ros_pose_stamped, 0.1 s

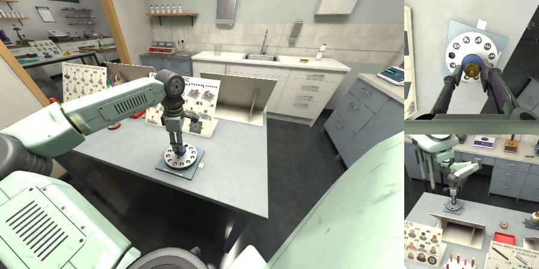R 612 -196 105, 0 0 -100, -79 62 0, 38. Base. Head -34 40. Camera 226 -48 492, 63 -43 -64, -56 -83 0
pose: {position: {x: 0.6122, y: -0.1962, z: 0.1046}, orientation: {x: 0.439, y: -0.899, z: -0.001, w: 0.001}}
gripper: {position: 0.0379}
base: {forward: 0.0000, left: 0.0000, turn_left: 0.000}
head: {pan: -0.600, tilt: 0.700}

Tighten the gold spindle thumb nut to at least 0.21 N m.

pose: {position: {x: 0.6121, y: -0.1965, z: 0.1048}, orientation: {x: 0.649, y: -0.761, z: -0.001, w: 0.001}}
